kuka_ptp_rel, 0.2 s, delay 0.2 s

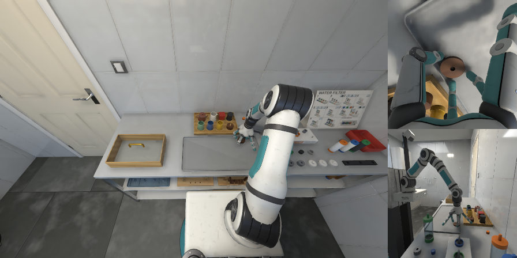R joints 20 43 99 0 37 -123, 577 -183 25, 0 0 -100, -23 97 0, 65, tips 0 -41 146, 112 -36 130, 24 33 146, -24 33 146, -113 -37 129. Torso joints 699. Base. Camera 20 185 821, 64 -1 -77, -1 -100 0

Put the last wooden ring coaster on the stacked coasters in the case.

PTP_REL {A1 -0.01, A2 0.16, A3 -0.06, A4 0.00, A5 -0.09, A6 0.01}
GRIP(65.2)
SET_thumb({thumb_x 0.0, thumb_y 1.1, thumb_z 0.0})
SET_index({index_x -0.9, index_y 0.5, index_z 0.9})
